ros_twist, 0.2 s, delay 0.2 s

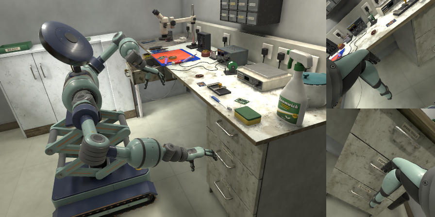R 529 -517 148, 40 1 -92, 92 0 40, 96, tips 15 -12 123, 21 106 124, 4 106 125, -13 107 122. L 452 -29 392, 0 0 -100, -100 0 0, 96, tips 15 12 123, 21 -106 124, 4 -106 125, -13 -107 122. Camera 160 -1258 910, 23 85 -48, 95 -31 -9

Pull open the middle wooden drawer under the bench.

right_twist: {linear: {x: 0.102, y: -0.001, z: 0.001}, angular: {x: -0.02, y: 0.35, z: 0.01}}
right_gripper: {position: 0.096}
right_thumb: {thumb_x: 0.000, thumb_y: 0.000, thumb_z: 0.000}
right_index: {index_x: 0.000, index_y: 0.000, index_z: 0.000}
right_middle: {middle_x: 0.000, middle_y: 0.000, middle_z: 0.000}
right_ring: {ring_x: 0.000, ring_y: 0.000, ring_z: 0.000}
left_twist: {linear: {x: 0.000, y: 0.000, z: 0.000}, angular: {x: 0.00, y: 0.00, z: 0.00}}
left_gripper: {position: 0.096}
left_thumb: {thumb_x: 0.000, thumb_y: 0.000, thumb_z: 0.000}
left_index: {index_x: 0.000, index_y: 0.000, index_z: 0.000}
left_middle: {middle_x: 0.000, middle_y: 0.000, middle_z: 0.000}
left_ring: {ring_x: 0.000, ring_y: 0.000, ring_z: 0.000}
